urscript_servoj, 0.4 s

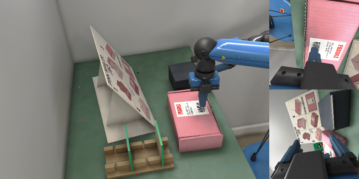R joints -22 -29 101 85 23 12, 429 -170 154, 96 -3 -26, -26 1 -97, 94. L joints -29 20 69 0 -89 113, 499 -12 89, 0 0 -100, 100 -9 0, 0. Torso joints 820. Base. Camera 749 746 815, -1 -77 -64, -99 10 -10
servoj([-0.3799, -0.5127, 1.7572, 1.4796, 0.4024, 0.2131]) # right
rq_move(0) # right
servoj([-0.4985, 0.3521, 1.1972, -0.0038, -1.5498, 1.9758]) # left
rq_move(255) # left
set_torso([0.820])
set_base([0.000, 0.000, 0.0000])

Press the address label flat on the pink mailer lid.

servoj([-0.3788, -0.5113, 1.7556, 1.4796, 0.4015, 0.2133]) # right
servoj([-0.4109, 0.1225, 1.6727, 0.0017, -1.6153, 1.8976]) # left
rq_move(146) # left
set_base([0.000, 0.000, 0.0001])
